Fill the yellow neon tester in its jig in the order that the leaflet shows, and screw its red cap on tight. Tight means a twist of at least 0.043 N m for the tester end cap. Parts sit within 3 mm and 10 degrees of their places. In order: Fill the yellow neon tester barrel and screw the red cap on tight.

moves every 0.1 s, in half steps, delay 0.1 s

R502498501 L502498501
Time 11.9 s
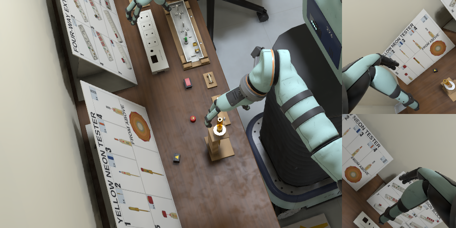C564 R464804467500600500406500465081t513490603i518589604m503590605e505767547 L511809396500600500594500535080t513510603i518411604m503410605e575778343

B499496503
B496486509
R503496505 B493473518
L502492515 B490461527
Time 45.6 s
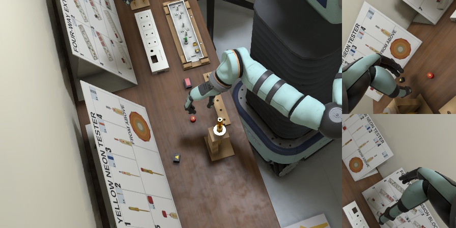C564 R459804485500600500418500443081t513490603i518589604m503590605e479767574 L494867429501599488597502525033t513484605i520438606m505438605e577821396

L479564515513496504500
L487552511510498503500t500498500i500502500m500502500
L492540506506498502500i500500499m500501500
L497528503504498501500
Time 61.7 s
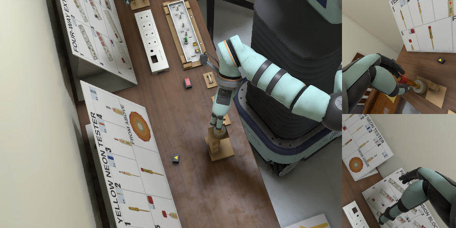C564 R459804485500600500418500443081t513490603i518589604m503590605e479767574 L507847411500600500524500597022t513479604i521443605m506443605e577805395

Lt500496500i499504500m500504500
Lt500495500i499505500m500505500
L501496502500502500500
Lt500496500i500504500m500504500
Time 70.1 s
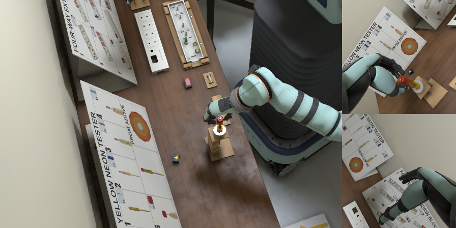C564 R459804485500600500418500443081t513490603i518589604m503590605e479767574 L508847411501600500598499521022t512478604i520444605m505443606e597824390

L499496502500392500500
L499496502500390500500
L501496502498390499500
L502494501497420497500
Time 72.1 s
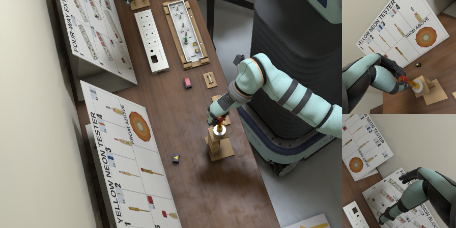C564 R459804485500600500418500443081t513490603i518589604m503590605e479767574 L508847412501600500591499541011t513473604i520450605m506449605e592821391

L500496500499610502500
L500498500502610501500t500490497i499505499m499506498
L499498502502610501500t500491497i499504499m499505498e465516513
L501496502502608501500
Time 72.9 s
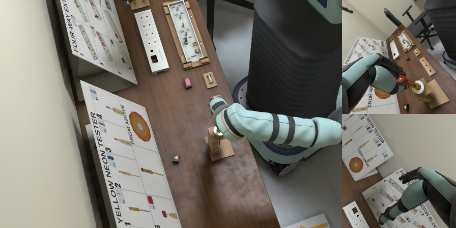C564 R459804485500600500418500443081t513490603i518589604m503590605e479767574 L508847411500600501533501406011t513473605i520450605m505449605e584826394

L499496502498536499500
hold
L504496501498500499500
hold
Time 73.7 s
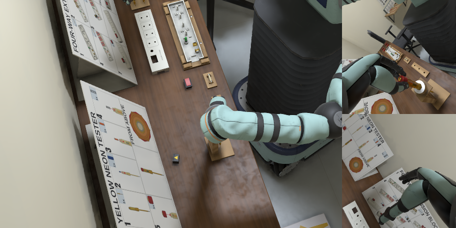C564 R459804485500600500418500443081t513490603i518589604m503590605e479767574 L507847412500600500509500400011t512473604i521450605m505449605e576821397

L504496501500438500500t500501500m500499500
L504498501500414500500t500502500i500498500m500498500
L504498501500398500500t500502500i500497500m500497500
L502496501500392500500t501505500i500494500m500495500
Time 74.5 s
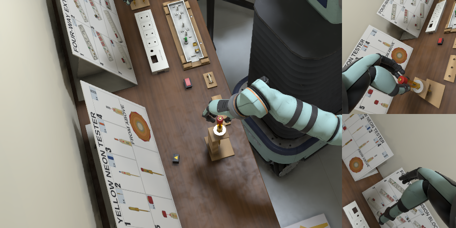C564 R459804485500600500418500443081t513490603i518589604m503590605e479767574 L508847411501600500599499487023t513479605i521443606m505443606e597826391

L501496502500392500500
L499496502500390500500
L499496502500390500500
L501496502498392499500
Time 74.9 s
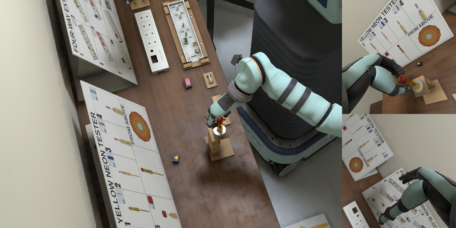C564 R459804485500600500418500443081t513490603i518589604m503590605e479767574 L507847412500600501577499564023t513479605i520443606m505443606e592819390

L501494502498400499500
L502492501496438499500
L502494501498476499500
hold
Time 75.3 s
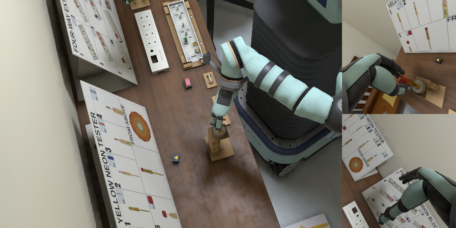C564 R458805486500600500418500443081t513490603i518589604m503590605e479767574 L507847412499600500529500596023t513479605i520443606m505443606e578806394

L504498501501500498500
hold
L502496501
Lt500496500i500503500m500504500
Lt500494500i500506500m500506500
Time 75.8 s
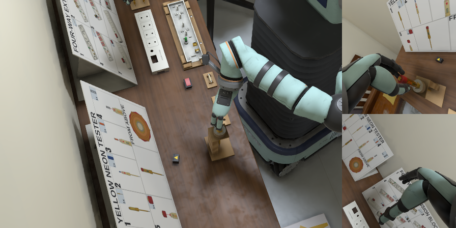C564 R459804485500600500418500443081t513490603i518589604m503590605e479767574 L507847412500600500528500596023t513479605i520443606m505443606e578806394

L502498501500502500500t500494500m500506500
Lt500497499i500502499m500502499
L502496501500508500500t500490497i500505498m500505497
L501496502500534500500t501484494i499507497m500508496e521540491
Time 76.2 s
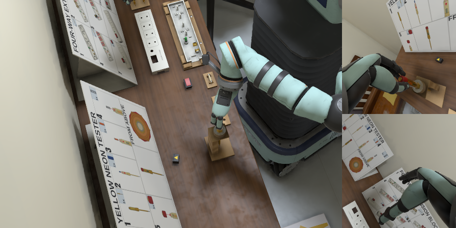C564 R459804485500600500418500443081t513490603i518589604m503590605e479767574 L507847411500600500529500596013t513474605i520448605m505448606e578806394

L503498503500562500500t501482493i499509497m500509496
L504498501500584500500t502482493m500510496
L504498499499600502500t502482493i498509497
L504498499499608502500t501482493
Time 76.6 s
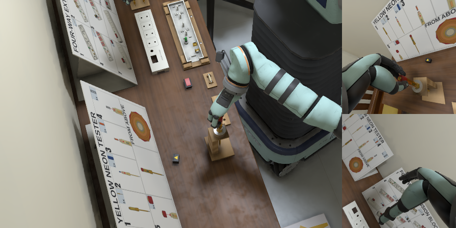C564 R459804485500600500418500443081t513490603i518589604m503590605e479767574 L507847412501600501565499576009t513471604i520450604m505448605e586816391

L502496501499610502500
L500496500502610501500e531538502
L500498500502608501500
L499498502502608501500
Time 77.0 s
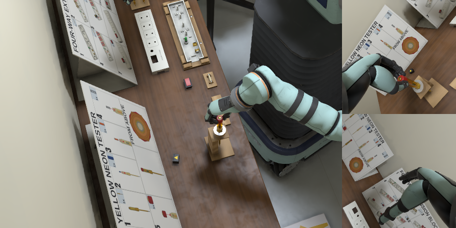C564 R459804485500600500418500443081t513490603i518589604m503590605e479767574 L508847411501600499600499503009t514471604i520450605m505449605e597825390

L501498502502610501500e459514513
L501496502502610501500
L501496502500610500500
L501496502500610500500
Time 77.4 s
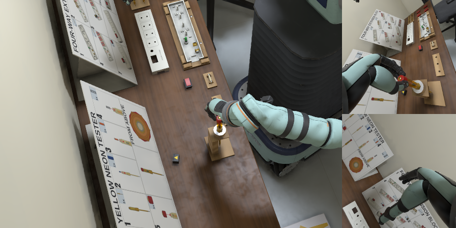C564 R459804485500600500418500443081t513490603i518589604m503590605e479767574 L508847411500600500570500429009t514471604i520450605m505449605e590828393

L501496504500602500500
L499496504498564499500
L499494502498522499500
L504494501t499485495i499507498m499509496
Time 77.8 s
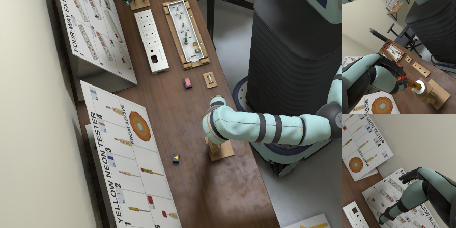C564 R458805485500600500418500443081t513490603i518589604m503590605e479767574 L507847411500600501510501400009t514471604i520450605m505449605e576822397

Lt499489496i499506498m500507497
Lm500507497
hold
Li499505498
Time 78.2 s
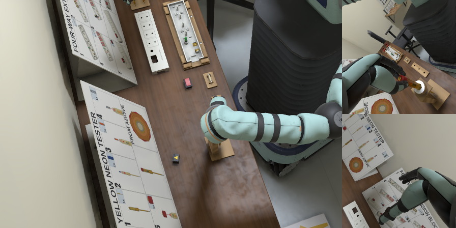C564 R459804485500600500418500443081t513490603i518589604m503590605e479767574 L507847411500600500508500400010t514471604i520449605m505448605e576821397

Lt499491498i499504499m500505498
L501498502500498500500t500497499i500501499m500502499
L503498503500492500500t500501500i500499500m500499500
L504498501500468500500i500499500
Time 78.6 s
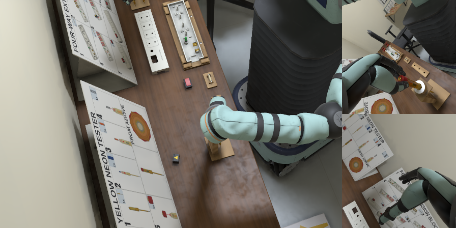C564 R459804485500600500418500443081t513490603i518589604m503590605e479767574 L507847411500600500509500400011t513472604i520449605m505448605e576822397

L502496501500440500500t500501500i500498500m500498500e541528489
L502496501500416500500t500502500i500498500m500498500
L504498501500400500500t500503500i500496500m500497500
L504498501499392502500i500497500e569516484
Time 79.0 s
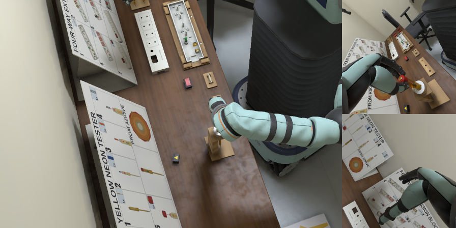C564 R459804485500600500418500443081t513490603i518589604m503590605e479767574 L507847411501600500548500412015t513474604i520447605m505446605e584826394

L502496501499392502500t500502500m500498500
L501496502499392502500t500502500e541490489
L501498502499392502500
L501498502501390502500i500499501
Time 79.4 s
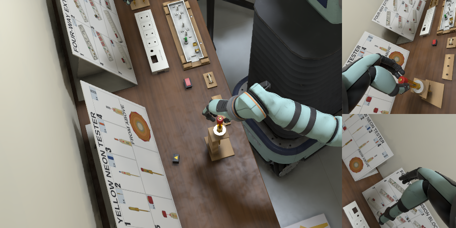C564 R459804485500600500418500443081t513490603i518589604m503590605e479767574 L508847411501600500597499476021t513477604i520444605m505443605e597826391

L501496502502392501500e469472500
L501496502500392500500
L499496502498390499500
L499494502498390499500
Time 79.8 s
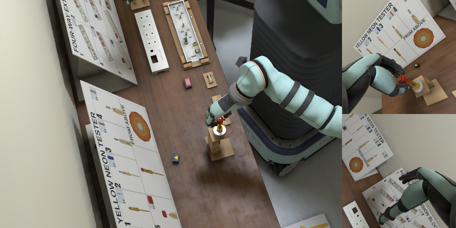C564 R459804485500600500418500443081t513490603i518589604m503590605e479767574 L508847412500600501584499555022t513478604i520443606m505443605e592820390

L501494502498398499500
L502494501498438499500
L502494501498478499500
hold
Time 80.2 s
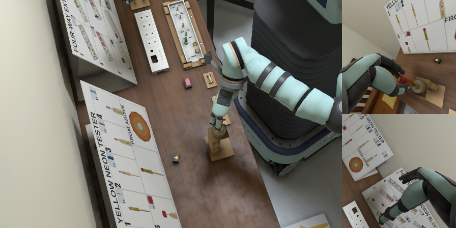C564 R458805486500600500418500443081t513490603i518589604m503590605e479767574 L507847411499600500531500595022t513478604i520443606m505443605e578807394

L504498501501500498500
hold
Lt500498501i500504500m500503500
Lt500496501i500507500m500505500
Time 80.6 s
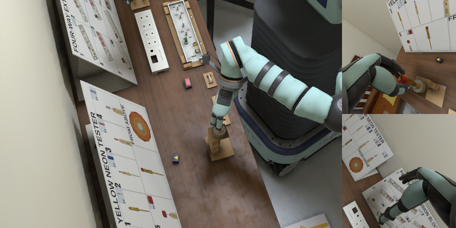C564 R459804485500600500418500443081t513490603i518589604m503590605e479767574 L507847412500600500529500596022t513478604i520443606m505443605e578806394

L502496501500502500500t500495500m500505500
Lt500498499i500502499m500501499
L504496501500508500500t500492498i499505499m500504499
L504498501500530500500t501485495i498508497m500508497
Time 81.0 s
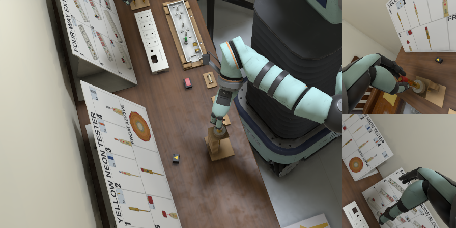C564 R459804485500600500418500443081t513490603i518589604m503590605e479767574 L507847411500600500530500596014t513475605i520449606m505447605e578806394

L501498502500554500500t502478492i498511496m499511496
L502498501500580500500e556570487
L504498501502598501500t501481493
L504498499501606502500t501483494
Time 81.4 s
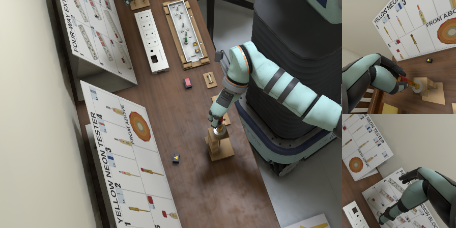C564 R459804485500600500418500443081t513490603i518589604m503590605e479767574 L507847412501600500564499577009t514471604i520451605m504449605e586816392

L502496501499610502500t501484494i498508497m501509496
L502496501499610502500t500485495i498507498m501508497e533536501
L500498500501610502500t500487495i499506498m500507497
L499498502502610501500t500488496m500506497
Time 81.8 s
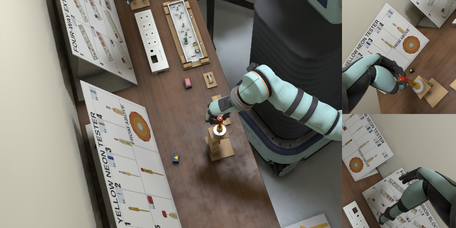C564 R459804485500600500418500443081t513490603i518589604m503590605e479767574 L508847411501600499600499506009t514472604i520451605m505449605e597825390

L501496502502608501500t499490496i499506498e459514513
L501496502502608501500t499490497i499505498
L501496502500610500500t499490497
L501496504500610500500t500488496
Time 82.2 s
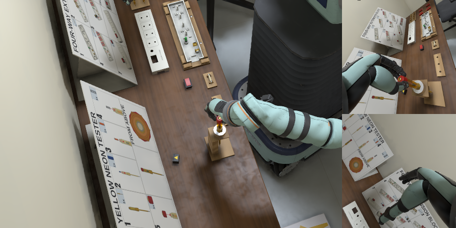C564 R459804485500600500418500443081t513490603i518589604m503590605e479767574 L508847411500600500573500431010t513472604i520451605m505449605e591828393

L499496504500602500500t500486495i498506498m499507497
L499496502498564499500
L501496502498524499500t501485495
Li499507497m500508496
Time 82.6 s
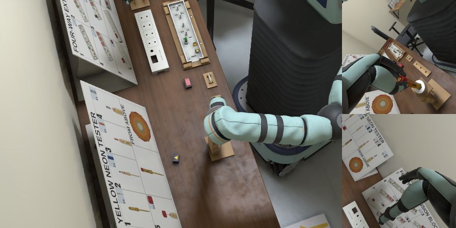C564 R458805485500600500418500443081t513490603i518589604m503590605e479767574 L507847411499600501513501401009t513472604i520451605m505449605e577822396

Lt501485495i499508497m500509496
hold
Lt500485495
L501496502t500491497i499504499m500505498
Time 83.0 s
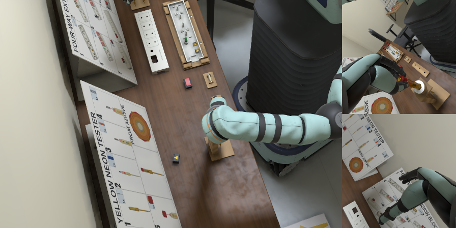C564 R459804485500600500418500443081t513490603i518589604m503590605e479767574 L507847411500600500511500401009t513472604i520451605m504449605e576822397

L501496502500498500500t500498500i500501500m500501500
L501496502500490500500t500501500i500499500m500499500
L504496501500476500500t500501500i500499500m500499500
L504498501500454500500t500502500i500498500m500498500
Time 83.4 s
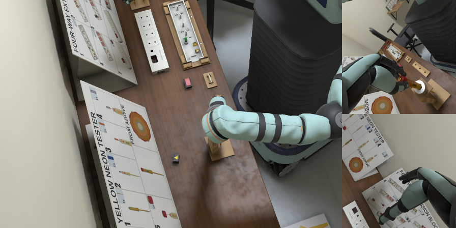C564 R459804485500600500418500443081t513490603i518589604m503590605e479767574 L507847412500600500514500401011t513473604i521450605m504448606e577822396

L504498501500422500500t500502500i500498500m500498500e552532486
L502498501500400500500t500504499i500496499m500497499
L502496501500392500500t500502500i500496500
L502496501499390502500t500502500i500496500e560502486
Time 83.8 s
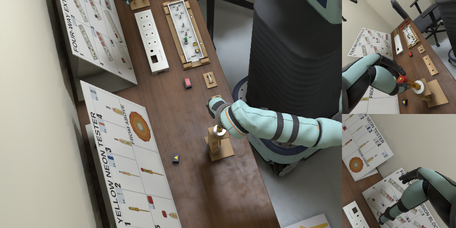C564 R459804485500600500418500443081t513490603i518589604m503590605e479767574 L507847412501600500563499422017t513476604i521448605m504445605e588827393

L501498502499392502500m501499501
L501498502499392502500t500501500i499498500e521484491
L501496502499392502500
L501496502501392502500
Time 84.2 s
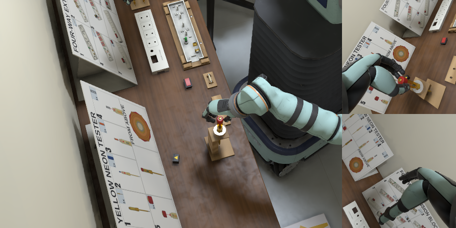C564 R459804485500600500418500443081t513490603i518589604m503590605e479767574 L507847411501600500600499494021t513477604i520444605m505443605e598825390

L501496502500390500500
L501496502500390500500
L499496502498392499500
L500494500498408499500
